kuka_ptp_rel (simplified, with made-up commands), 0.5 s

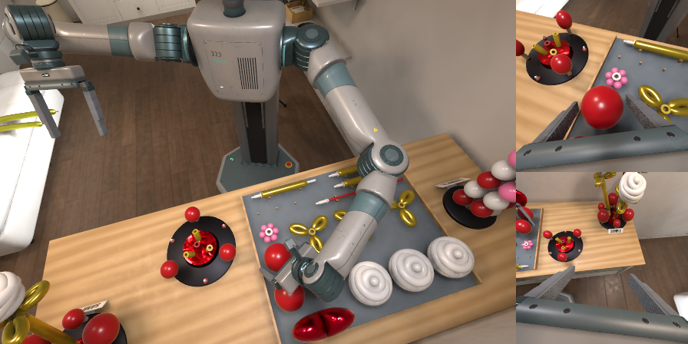R joints 125 79 -88 133 -81 91 -134, 473 -378 396, 49 9 -87, 17 -98 0, 128. L joints 76 34 -82 65 111 -89 -97, 661 202 73, -31 -43 -85, -81 58 0, 112. Torso joints 682. Base. Camera 832 218 882, -51 -13 -85, -16 99 -6

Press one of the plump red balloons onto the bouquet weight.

L: PTP_REL {A1 0.02, A2 0.28, A3 -0.01, A4 0.68, A5 -0.26, A6 0.34, A7 0.26}
L: GRIP(82.4)
